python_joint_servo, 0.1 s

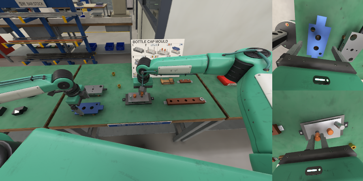R joints 96 13 -103 100 -87 77 -106, 510 42 73, 1 0 -100, -22 98 0, 21. L joints 94 87 -103 138 83 -84 -26, 361 375 69, 0 0 -100, 98 22 0, 107. Torso joints 613. Camera 131 16 549, 63 11 -77, 17 -98 0
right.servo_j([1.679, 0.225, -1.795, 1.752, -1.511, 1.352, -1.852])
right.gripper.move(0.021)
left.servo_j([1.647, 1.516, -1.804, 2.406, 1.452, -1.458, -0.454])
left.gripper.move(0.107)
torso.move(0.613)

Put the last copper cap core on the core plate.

right.servo_j([1.670, 0.224, -1.798, 1.746, -1.509, 1.351, -1.866])
right.gripper.move(0.000)
